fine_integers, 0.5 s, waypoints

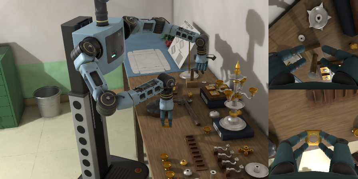R 440 -130 95, 0 0 -100, 27 -96 0, 29, tips 19 -22 130, 19 23 130, -19 23 130, -19 -22 130. L 463 488 96, 0 2 -100, -2 -100 -2, 36, tips 19 26 111, 19 -26 111, -19 -26 111, -19 26 111. Base. Camera 898 -1430 967, -39 81 -45, 91 41 -6
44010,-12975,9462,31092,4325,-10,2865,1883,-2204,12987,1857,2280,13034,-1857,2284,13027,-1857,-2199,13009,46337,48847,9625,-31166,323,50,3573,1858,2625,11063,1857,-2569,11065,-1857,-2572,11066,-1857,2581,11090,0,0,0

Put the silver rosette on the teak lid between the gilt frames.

44022,-12991,9436,31025,4528,41,1385,1883,445,11738,1857,-1768,10683,-1857,-1764,10676,-1857,1752,10660,45457,53326,4531,-30247,-8528,29,3672,1858,2664,11075,1857,-2653,11083,-1857,-2657,11084,-1857,2673,11114,2,17,5
